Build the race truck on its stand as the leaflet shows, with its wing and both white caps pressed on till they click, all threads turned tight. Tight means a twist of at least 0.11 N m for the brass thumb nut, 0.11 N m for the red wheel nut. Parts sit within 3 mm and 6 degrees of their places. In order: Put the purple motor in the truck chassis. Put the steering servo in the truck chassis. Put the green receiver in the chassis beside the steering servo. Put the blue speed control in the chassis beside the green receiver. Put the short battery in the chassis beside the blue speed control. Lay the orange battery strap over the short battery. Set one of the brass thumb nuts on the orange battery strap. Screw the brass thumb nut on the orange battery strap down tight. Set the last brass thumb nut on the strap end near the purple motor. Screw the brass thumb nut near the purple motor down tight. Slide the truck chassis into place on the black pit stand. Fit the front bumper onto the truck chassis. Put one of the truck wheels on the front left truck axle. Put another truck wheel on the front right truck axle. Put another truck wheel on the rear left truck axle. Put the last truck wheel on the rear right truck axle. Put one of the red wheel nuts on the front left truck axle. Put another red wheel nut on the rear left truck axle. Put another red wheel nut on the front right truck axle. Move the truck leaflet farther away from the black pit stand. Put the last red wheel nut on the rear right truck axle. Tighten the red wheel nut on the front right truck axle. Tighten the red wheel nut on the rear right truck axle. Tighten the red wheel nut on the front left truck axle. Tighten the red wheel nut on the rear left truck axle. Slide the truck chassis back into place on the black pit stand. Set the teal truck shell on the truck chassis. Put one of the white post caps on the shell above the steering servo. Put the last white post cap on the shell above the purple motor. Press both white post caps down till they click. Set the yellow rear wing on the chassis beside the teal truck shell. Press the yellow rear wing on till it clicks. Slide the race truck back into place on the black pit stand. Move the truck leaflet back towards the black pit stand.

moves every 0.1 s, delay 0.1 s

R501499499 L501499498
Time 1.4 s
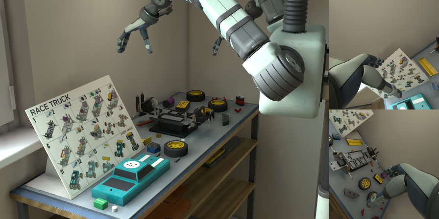C520 R559612727500600500404500529081t513490603i518589604m503590605r489590602e573522678 L475591655500600499595500470081t513510603i518411604m503411605r489410602e529537587

R501501499 L501501498
R501507498e499509501 L501507498e500509502
R501515498e499517500 L501515498e500518502
R500521498e499523501 L501522498e500524502
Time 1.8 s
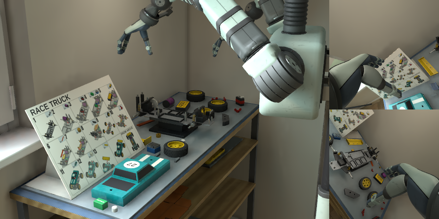C520 R559616727500600500404500529081t513490603i518589604m503590605r489590602e573525678 L475595655500600499595500470081t513510603i518411604m503411605r489410602e529540587

R500526499e499525504 L501527499e498525501
R501526499e499525504 L501527498e498525501
R501522499e499523501 L501522498e500524501
R501520498e499523500 L501520498e500523502
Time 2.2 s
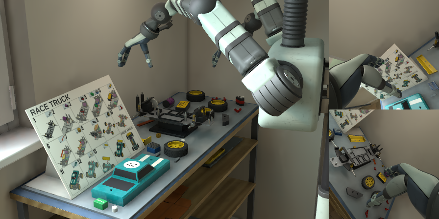C520 R559627727500600500404500529081t513490603i518589604m503590605r489590602e573535679 L475605655500600499596499470081t513510603i518411604m503411605r489410602e528549587

R501520498e499522500 L501520498e500523502
R501521498e499522501 L501521498e500523502
R500519499e499522501 L501520499e500522502
R501520499e499522501 L501520499e500522502
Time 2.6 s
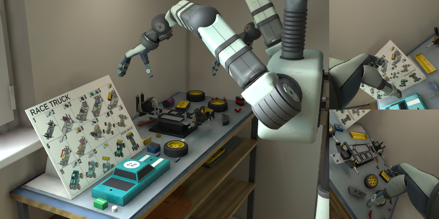C520 R559634727500600500404500529081t513490603i518589604m503590605r489590602e573541679 L475613655500600499596500470081t513510603i518411604m503411605r489410602e528556587

R501518499e500521500 L501518498e501522502
R501513498e501519496 L501513498e503521502
R501505498e500511496 L501506498
hold
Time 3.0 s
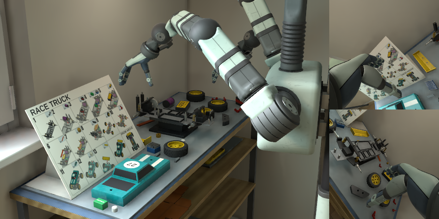C520 R559641726500600500404500529081t513490603i518589604m503590605r489590602e573551677 L475620655500600499595499470081t513510603i518411604m503411605r489410602e529566587

R501499499
hold
hold
hold
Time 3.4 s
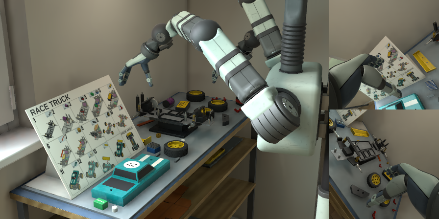C520 R559641727500600500404500529081t513490603i518589604m503590605r489590602e573550678 L475620655500600499595500470081t513510603i518411604m503411605r489410602e529566587

Ri499500500m500496500r500499500
Ri498500500m500476497r500485501
Ri496500500m501455480r501459492
Ri496500500m502456466r502448467
Rm501475463r502464457
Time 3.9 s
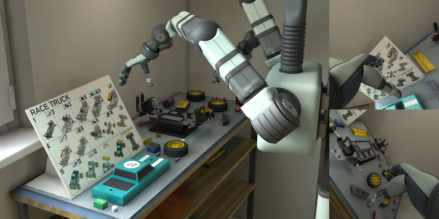C520 R559641727500600500404500529068t513490603i515589604m504552594r490558599e573550678 L475620655500600499595500470081t513510603i518411604m503411605r489410602e529566587

Rm501491477r502486467
hold
Rm500499497r500499494
R500499500t500501500i500498500r500501496
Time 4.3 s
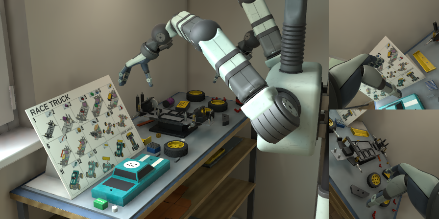C520 R559641727500600500404500529060t513489603i513588604m505536563r492533559e573550678 L475620655500600499595500470081t513510603i518411604m503411605r489410602e529566587

R495501505500504502500t500504501i500496501
R489503511499509503500t500505501
R483505517498513504500t500508502i500497501
R479507522498517505500t500502500i500504499
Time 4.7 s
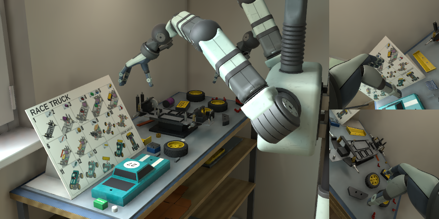C520 R556642730497600499407498537052t513494604i513581606m505536563r492534556e571552680 L475620655500600499595500470081t513510603i518411604m503411605r489410602e529566587

R478507523498518506500t500504501i500502500
R479506521498519506500t500508501i500495501m500500498r500500498
R482504519499519507500t500498500i500501500m500501500r500499500
R483503517499519507500t500496499
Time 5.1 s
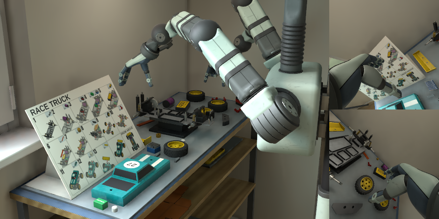C520 R546645739489599497420493560045t513500606i513579607m505536562r492534555e567556682 L475620655500600499595500470081t513510603i518411604m503411605r489410602e529565587

R485502515498519506500m500500501r500500501
R486502514498519506500
R487503514498519506500
R487503514498518506500
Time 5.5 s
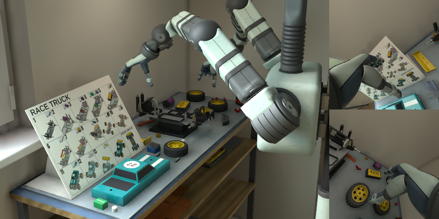C520 R540647746479598498440489579052t513495604i513583606m505537563r492534556e562558680 L475620655500600499596500470081t513510603i518411604m503411605r489410602e529565587

R487502513498518506500
R488503512498519506500e482511493
R488503512498519507500e482512493
R488503512498519506500
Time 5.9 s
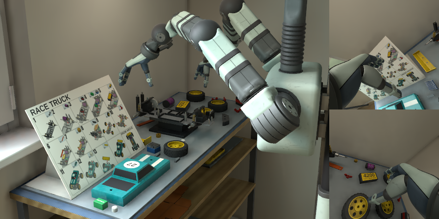C520 R534649752471596501464488593052t513495604i513583606m505537563r492534556e556562678 L475620655500600499595500470081t513510603i518411604m503411605r489410602e529565587

R488504511498519506500
R489504511498519506500
R489504511498519507500
R489505511498519506500
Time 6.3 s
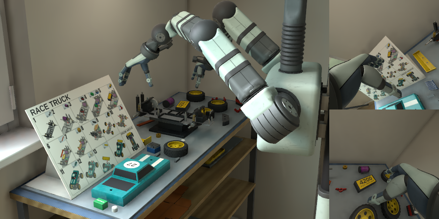C520 R529651757465593506487489599052t513495604i513583606m505537563r492534556e552565676 L475620655500600499596500470081t513510603i518411604m503411605r489410602e529565587

R488506512498519506500
R486507513498519506500
R484511515498519506500
R481516518498519506500
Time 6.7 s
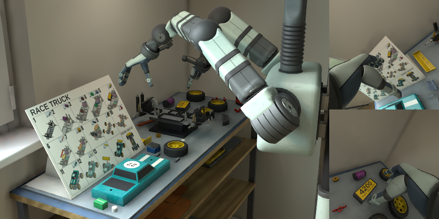C520 R522654763459590514519494598052t513495604i513583606m505537563r492534556e546572676 L475620655500600499595500470081t513510603i518411604m503411605r489410602e529565587

R478523523498518506500
R475528526499517506500
R477528524499514505500
R481523518499510504500
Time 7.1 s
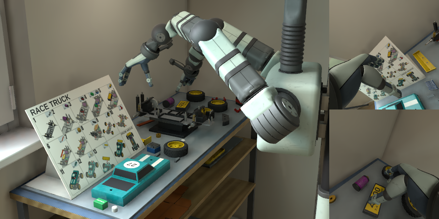C520 R512665774456587522543499590052t513495604i513583606m505537563r492534556e543586684 L475620655500600499595500470081t513510603i518411604m503411605r489410602e529565587

R489512510500506502500
hold
hold
hold
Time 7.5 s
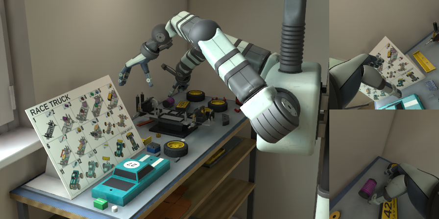C520 R508670778456586525550501587052t513495604i513583606m505537563r492534556e542592687 L475620655500600499595500470081t513510603i518411604m503411605r489410602e529565587

hold
hold
hold
R501498498
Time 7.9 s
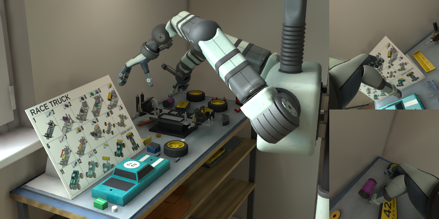C520 R508670778456586525550501587052t513495604i513583606m505537563r492534556e542592687 L475620655500600499595500470081t513510603i518411604m503411605r489410602e529565587

hold
hold
hold
R496509502
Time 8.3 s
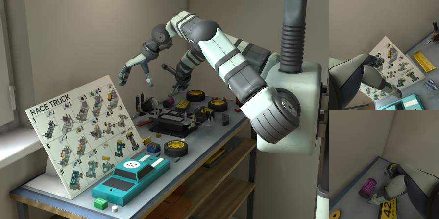C520 R508669778456586525550501587052t513495604i513583606m505537563r492534556e542591687 L475620655500600499595500470081t513510603i518411604m503411605r489410602e529565587

R491519505500499501500
R490523506
R491518505500499500500
R493514503
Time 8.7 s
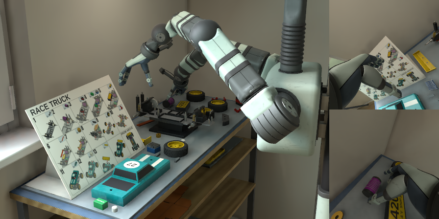C520 R505677780455586524549501587052t513495604i513583606m505537563r492534556e542600690 L475620655500600499595500470081t513510603i518411604m503411605r489410602e529565587

R494512502
R497506501
hold
hold
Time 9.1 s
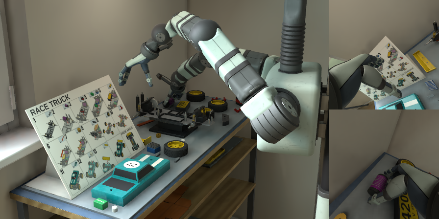C520 R502681781455586524548501587052t513495604i513583606m505537563r492534556e542605692 L475620655500600499595500470081t513510603i518411604m503411605r489410602e529565587

R501499498
hold
hold
hold
R501498498
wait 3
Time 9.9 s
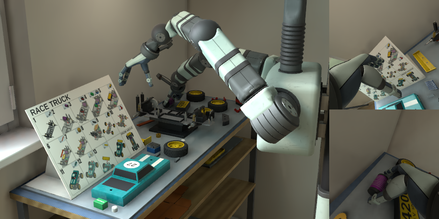C520 R502681781455586524548501587052t513495604i513583606m505537563r492534556e542605692 L475620655500600499595500470081t513510603i518411604m503411605r489410602e529565587

Rt500502500
Rt500506500i500497500
hold
Rt500505500i500497499
Rt500505500i500497499
Rt500505500i500496500
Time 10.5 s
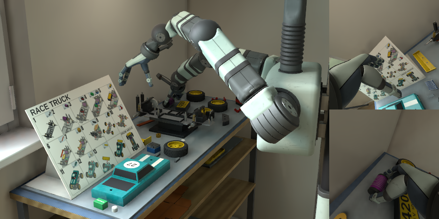C520 R502681781455586524548501587044t513502604i513579605m505537563r492534556e542605692 L475620655500600499595500470081t513510603i518411604m503411605r489410602e529565587

Rt500505500i500494500
Rt499500500i500494500
Rt500504500i500496500
Rt500513500i500488501m500500498r500500498
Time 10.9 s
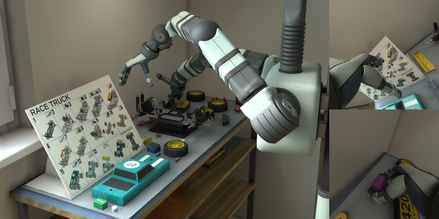C520 R502681781455586524548501587040t513503604i513575605m505537563r492534556e542605692 L475620655500600499595500470081t513510603i518411604m503411605r489410602e529565587

Rt501522498i501481499m500500497 L501499498
Rt501523498i501478499r500500497
Rt502523498i502478498m500500497
R501496499r500500498
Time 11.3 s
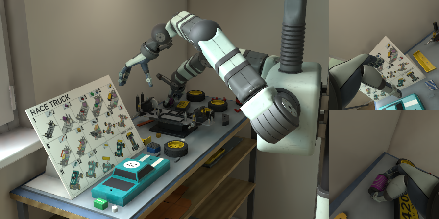C520 R502681781455586524548501587037t512505605i513574606m505537559r492534553e542605692 L475620655500600499595500470081t513510603i518411604m503411605r489410602e529565587

R501492499m500500497r500500498
R501483499i501478498r500500498
R501475498
R501470498t502523497m500500498r500500498
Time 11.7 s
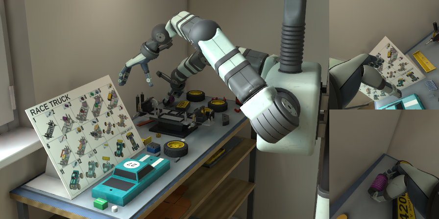C520 R502676781455586524548501588037t512506605i513574606m505537556r492534550e542600691 L475620655500600499595499470081t513510603i518411604m503411605r489410602e529565587

R502472498e500486495
R502482498m500500498r500501498
hold
Rm500501498
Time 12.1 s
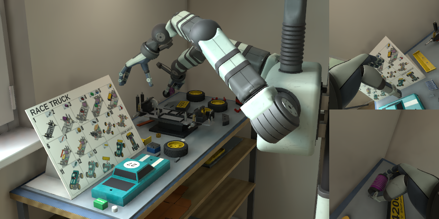C520 R502669781455586524548501588037t512506605i513574606m505537554r492535548e542596689 L475620655500600499596500470081t513510603i518411604m503411605r489410602e529565587

Rr499501499
R500497497 L501500496
R498490488 L502501485
R494483477 L502502471500501500500
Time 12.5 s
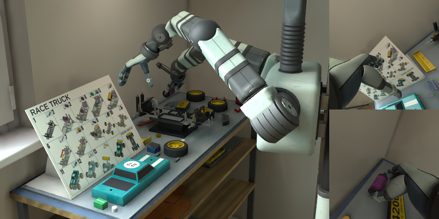C520 R502669780456586524548501588038t512506605i513574606m505538553r491536547e542596689 L475620654500600499595500470081t513510603i518411604m503411605r489410602e529565587

R491474465 L502503456501502500500
R489470458 L502504447501502500500
R488469454 L503504444500503500500
R488471454 L504504446500504500500
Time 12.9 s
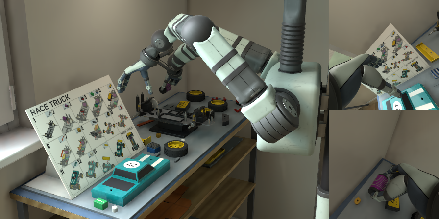C520 R497657764455586524548501588038t512506605i513574606m505538553r491536547e540582675 L476622634500600500595500467081t513510603i518411604m503411605r489410602e522559563

R488474454 L503504447500504500500
R488478453e498484461 L502504446499504500500e494503446
R488482450e499488460 L502505445499504500500e496506445
R487486449e502488465 L503506445500504500500e500509445
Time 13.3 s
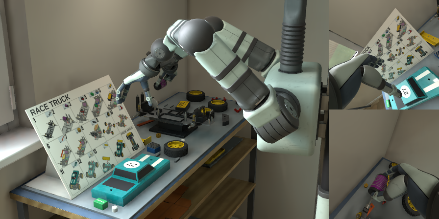C520 R492648744456586524548501588038t512506605i513574606m505538553r491536547e540574658 L477624612499600500592500462081t513510603i518411604m503411605r489410602e520559540

R488490448e506487473 L503506446500504500500e503512445
R489493448500501500500e508487480 L503507447500504500500
R489498448e507490485 L502510448500504500500
R490504453e504494491 L502513448500503500500
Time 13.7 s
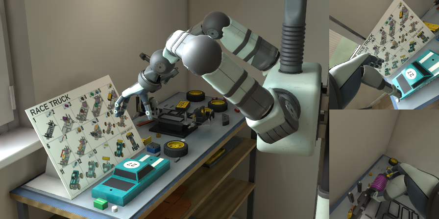C520 R487645723456586524549500587038t513506605i513574606m505538553r491536547e543568648 L478627589499600500590501456081t513510603i518411604m503411605r489410602e523565517

R499516479e499501509 L502516449500502500500
R508525508e495508526 L502517451499502500500
R509530518e492514526 L503515460
R505528512e490516515 L503511471499501500500
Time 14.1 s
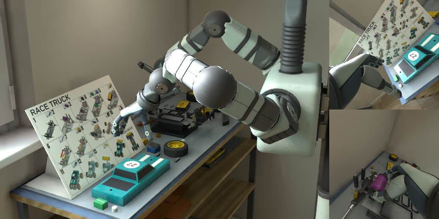C520 R488654720456586524549500587038t513506605i513574606m505538553r491536547e542570654 L478634569499600500589501454081t513510603i518411604m503411605r489410602e529577498

R503523504500500501500 L502506482
R502515500
R502508500
hold
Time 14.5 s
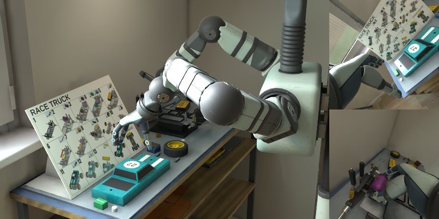C520 R488662721456586524549501587038t512506605i513574606m505538553r491536547e540574656 L478636564499600500588501453081t513510603i518411604m503411605r489410602e531581494

hold
hold
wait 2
L502499500
R502499502
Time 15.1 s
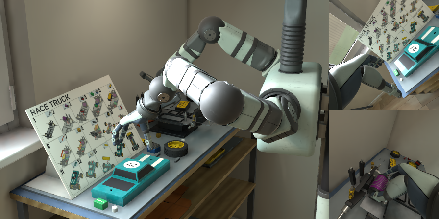C520 R488662721456586524549501587038t513506605i513574606m505538553r491536547e539574656 L478636565499600500588500453081t513510603i518411604m503411605r489410602e531581494

Rt503523498
L502499501
hold
hold
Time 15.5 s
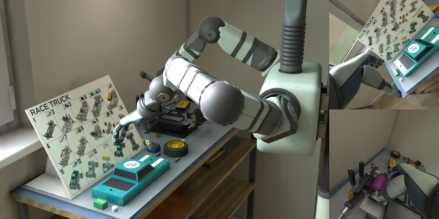C520 R488662721455586524549501587038t513506605i513574606m505538553r491536547e539574657 L479636565499600500588500453081t513510603i518411604m503411605r489410602e531581494

R502500500499500500500
R502501499499500499500
R502504500
R501507500
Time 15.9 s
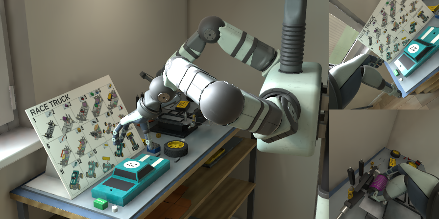C520 R489662721456587524549501587038t514506605i513574606m505538553r491536547e539574657 L479636565499600500588500453081t513510603i518411604m503411605r489410602e531581494

R501509501
R501509500
R501506500
hold
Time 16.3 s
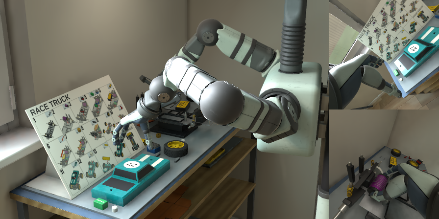C520 R489666721456587524549501587038t514506605i513574606m505538553r491536547e538577657 L478636565499600500588500453081t513510603i518411604m503411605r489410602e531581494

R502500500
Rt500523497
Rt500517498i501483499
Rt500506500i500494500
